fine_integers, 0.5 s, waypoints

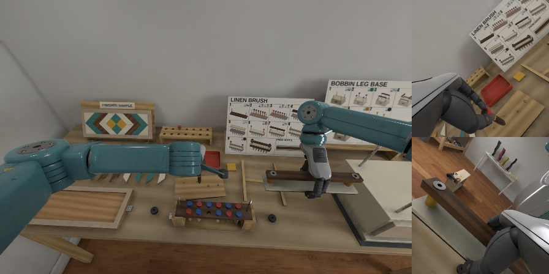R 430 -299 970, 0 -1 -100, -100 -1 0, 50, tips 16 14 124, 21 79 126, 5 80 125. L 465 45 971, 5 0 -100, -100 -1 -5, 6, tips 15 -32 124, 15 -61 125, 7 -45 62. Base. Camera 133 4 1424, 74 4 -67, 5 -100 0
43005,-29938,96984,22306,-22030,135,5033,1616,1413,12434,2127,7918,12556,456,7974,12524,46549,4506,97145,-22055,21914,-585,566,1503,-3229,12427,1547,-6071,12523,665,-4518,6242,0,0,0

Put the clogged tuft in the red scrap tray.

43023,-29915,97070,22305,-22026,136,3558,1820,3780,12045,2019,6470,12333,383,7284,12384,46584,4587,97231,-22053,21918,-588,0,1593,-4273,12145,1648,-5157,12246,662,-4520,6232,817,1550,-470
